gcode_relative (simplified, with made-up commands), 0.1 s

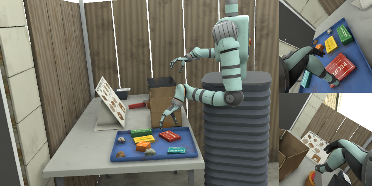R 388 -289 288, 34 47 -82, 77 36 53, 52, tips 13 7 104, 18 71 105, 3 72 105. L 307 249 78, 0 0 -100, -66 -76 0, 81, tips 13 11 103, 18 -89 104, 3 -90 106. Base. Camera -116 1678 660, 36 -90 -25, -93 -35 -8

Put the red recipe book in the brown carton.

T1 G91 G1 X0.0 Y0.0 Z0.0 A0.0 B0.0 C0.0 S51.2
T2 G91 G1 X-0.1 Y1.0 Z-5.2 A0.0 B0.0 C0.3 S80.6
